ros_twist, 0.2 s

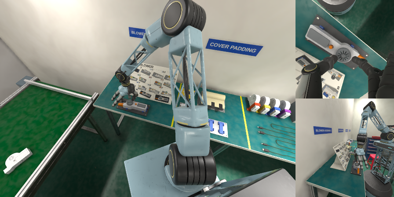R 650 112 914, 1 0 -100, 6 100 0, 42, tips 0 -34 176, 30 123 158, 0 32 178, -30 123 158. Camera 11 179 1712, 59 -21 -78, -33 -94 0

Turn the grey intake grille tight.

twist: {linear: {x: -0.006, y: -0.001, z: -0.001}, angular: {x: 0.00, y: 0.00, z: 1.62}}
gripper: {position: 0.044}
thumb: {thumb_x: 0.000, thumb_y: 0.000, thumb_z: 0.000}
index: {index_x: 0.000, index_y: 0.000, index_z: 0.000}
middle: {middle_x: 0.000, middle_y: 0.000, middle_z: 0.000}
ring: {ring_x: 0.000, ring_y: 0.000, ring_z: 0.000}
